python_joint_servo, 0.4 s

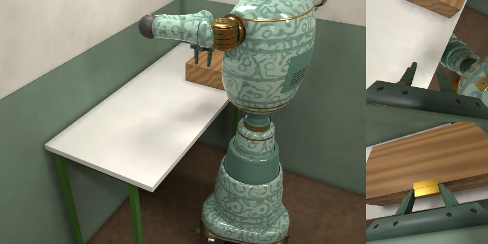R joints 38 85 -97 126 -27 -41 119, 329 -341 106, 73 19 -66, 26 -97 0, 60. L joints 91 24 -100 127 111 -100 66, 297 57 233, 1 0 -100, -94 -35 -1, 50. Torso joints 421. Base. Camera -809 1352 1075, 57 -59 -57, -72 -69 0
right.servo_j([0.664, 1.481, -1.698, 2.205, -0.464, -0.721, 2.075])
right.gripper.move(0.060)
left.servo_j([1.584, 0.413, -1.745, 2.223, 1.944, -1.740, 1.144])
left.gripper.move(0.050)
torso.move(0.421)
base.move(0.000, 0.000, 0.000)

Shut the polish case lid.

right.servo_j([0.657, 1.470, -1.698, 2.185, -0.483, -0.717, 2.093])
right.gripper.move(0.057)
left.servo_j([1.584, 0.411, -1.744, 2.220, 1.946, -1.741, 1.143])
